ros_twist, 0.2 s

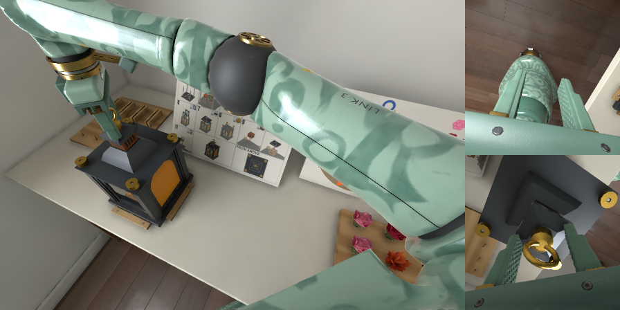R 543 99 285, 0 0 -100, -100 1 0, 52. L 299 370 198, 0 -1 -100, 77 -63 0, 40. Base. Head -20 51. Camera 148 -26 583, 59 -22 -78, -35 -94 0

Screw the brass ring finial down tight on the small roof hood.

right_twist: {linear: {x: 0.000, y: -0.001, z: 0.002}, angular: {x: 0.00, y: -0.03, z: 1.83}}
right_gripper: {position: 0.052}
left_twist: {linear: {x: 0.000, y: 0.000, z: 0.000}, angular: {x: 0.00, y: 0.00, z: 0.00}}
left_gripper: {position: 0.040}
cmd_vel: {linear: {x: 0.000, y: 0.000}, angular: {z: 0.00}}
head: {pan: 0.00, tilt: 0.00}
